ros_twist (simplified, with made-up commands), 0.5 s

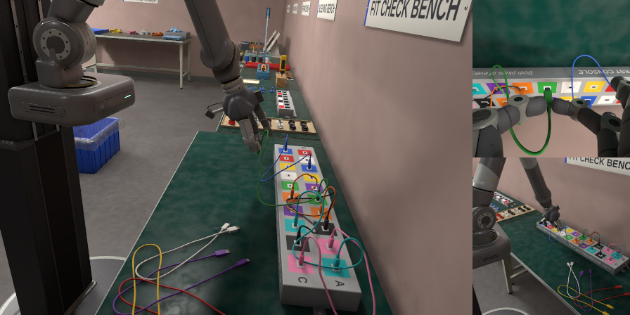R 545 139 916, 42 11 -90, -13 99 6, 5, tips 0 -18 159, 30 94 176, 0 10 160, -30 95 176. Base. Camera 689 -799 1280, -20 90 -39, 97 24 6

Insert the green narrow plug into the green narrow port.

twist: {linear: {x: 0.131, y: 0.002, z: -0.067}, angular: {x: 0.16, y: -0.36, z: 0.05}}
gripper: {position: 0.000}
thumb: {thumb_x: 0.000, thumb_y: -0.004, thumb_z: 0.002}
index: {index_x: 0.000, index_y: -0.003, index_z: 0.000}
middle: {middle_x: 0.000, middle_y: 0.006, middle_z: 0.003}
ring: {ring_x: 0.000, ring_y: -0.002, ring_z: 0.000}
cmd_vel: {linear: {x: 0.000, y: 0.000}, angular: {z: 0.000}}
